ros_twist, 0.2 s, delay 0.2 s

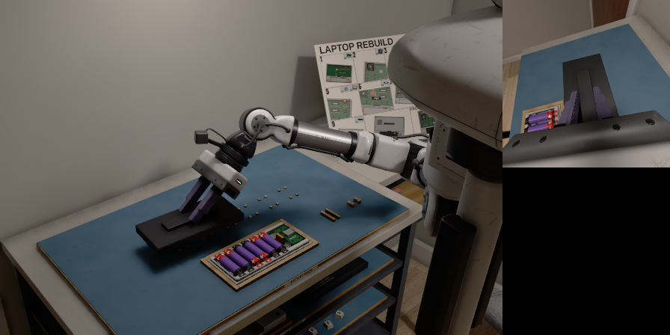R 671 248 85, -7 73 -68, 99 11 1, 27. Camera -206 634 732, 75 -45 -50, -51 -86 1

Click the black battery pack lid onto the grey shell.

twist: {linear: {x: -0.112, y: -0.174, z: -0.008}, angular: {x: 0.00, y: 0.01, z: 0.09}}
gripper: {position: 0.016}
